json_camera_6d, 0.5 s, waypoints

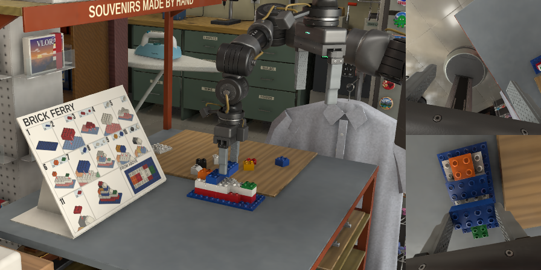R 69 81 1577, -3 95 30, 43 -26 86, 62. L 209 -84 1102, -3 95 30, -31 -29 91, 110. Base. Camera 639, 3 -95 -30
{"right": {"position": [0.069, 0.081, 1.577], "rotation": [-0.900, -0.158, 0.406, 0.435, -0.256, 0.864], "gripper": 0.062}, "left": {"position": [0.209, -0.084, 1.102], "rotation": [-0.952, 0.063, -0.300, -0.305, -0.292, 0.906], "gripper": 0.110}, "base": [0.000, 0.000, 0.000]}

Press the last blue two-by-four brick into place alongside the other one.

{"right": {"position": [0.064, 0.100, 1.584], "rotation": [-0.900, -0.158, 0.406, 0.434, -0.257, 0.864], "gripper": 0.050}, "left": {"position": [0.209, -0.084, 1.102], "rotation": [-0.952, 0.063, -0.300, -0.305, -0.292, 0.906], "gripper": 0.110}, "base": [0.000, 0.000, 0.000]}
